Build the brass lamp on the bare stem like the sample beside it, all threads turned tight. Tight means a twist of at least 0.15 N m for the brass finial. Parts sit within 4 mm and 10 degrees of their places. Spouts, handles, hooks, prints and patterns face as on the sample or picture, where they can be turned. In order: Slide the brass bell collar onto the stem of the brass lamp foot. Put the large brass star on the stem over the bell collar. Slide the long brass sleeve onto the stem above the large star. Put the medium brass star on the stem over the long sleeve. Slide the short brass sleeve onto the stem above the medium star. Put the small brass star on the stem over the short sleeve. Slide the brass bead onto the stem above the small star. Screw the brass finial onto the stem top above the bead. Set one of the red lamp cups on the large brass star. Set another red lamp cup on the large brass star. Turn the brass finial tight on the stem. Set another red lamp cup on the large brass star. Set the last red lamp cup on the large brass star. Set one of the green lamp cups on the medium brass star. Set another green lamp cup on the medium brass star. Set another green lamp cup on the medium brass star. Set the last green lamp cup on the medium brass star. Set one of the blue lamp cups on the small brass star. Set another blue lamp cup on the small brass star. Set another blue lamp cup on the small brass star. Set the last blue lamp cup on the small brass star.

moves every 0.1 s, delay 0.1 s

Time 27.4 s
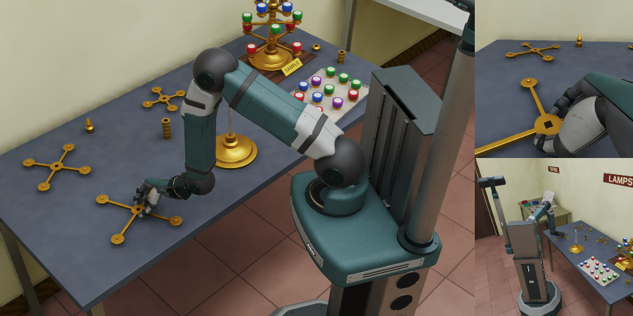C541 R431807548441577474457498590018t517524624i521570625m506543571e488682532

R500498500t501531489i497469488m500500497
R501492501t505533487i497471487m500500497
R501484504500501499500t507532487i501470486m500500497
R501472513500503499500t506527490i503473489m500500497
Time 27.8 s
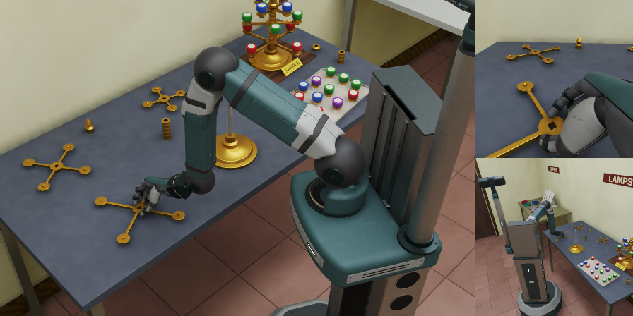C541 R431805548441577474457497590008t514531622i517564624m506543568e489679531

R502464522500505500500t503518493i502481492m500500497
R502465525500505500500t503511497i499489496m500500497
R502473522500504500500t504505499i498495498m500501498
R501486514500503500500t501489504i498512504m500500510
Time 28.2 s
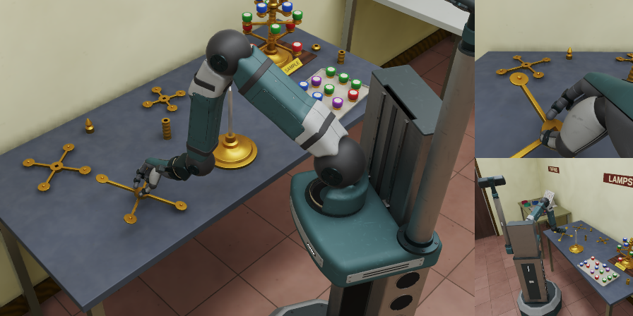C541 R431791557440577477462498592000t515540620i518553620m506544564e498668532

Ri498514505
Rm500500509
Ri499503501m500500502
Rm500500501
